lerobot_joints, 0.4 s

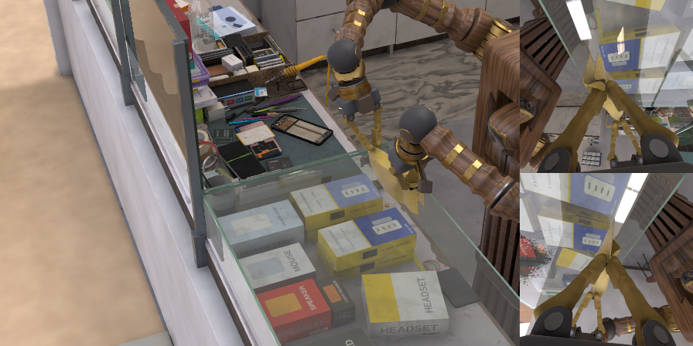R joints 123 24 66 85 -39 -76 -42, 463 -49 248, -19 33 -92, -98 -6 17, 2. L joints 92 34 113 93 -70 -99 -20, 454 100 248, -14 -35 -93, 98 6 -17, 2. Torso joints 317. Camera 1174 1350 1365, -24 -76 -61, -94 34 -5
{"right_j1.pos": 123.0, "right_j2.pos": 23.6, "right_j3.pos": 66.5, "right_j4.pos": 84.9, "right_j5.pos": -39.1, "right_j6.pos": -75.6, "right_j7.pos": -42.0, "right_grip.pos": 2, "left_j1.pos": 91.9, "left_j2.pos": 33.6, "left_j3.pos": 113.3, "left_j4.pos": 93.1, "left_j5.pos": -70.4, "left_j6.pos": -99.2, "left_j7.pos": -19.5, "left_grip.pos": 2, "t1.pos": 316.9}

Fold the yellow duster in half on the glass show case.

{"right_j1.pos": 123.0, "right_j2.pos": 23.5, "right_j3.pos": 66.4, "right_j4.pos": 84.8, "right_j5.pos": -39.2, "right_j6.pos": -75.7, "right_j7.pos": -42.0, "right_grip.pos": 0, "left_j1.pos": 91.8, "left_j2.pos": 33.7, "left_j3.pos": 113.4, "left_j4.pos": 93.1, "left_j5.pos": -70.4, "left_j6.pos": -99.1, "left_j7.pos": -19.6, "left_grip.pos": 0, "t1.pos": 316.9}
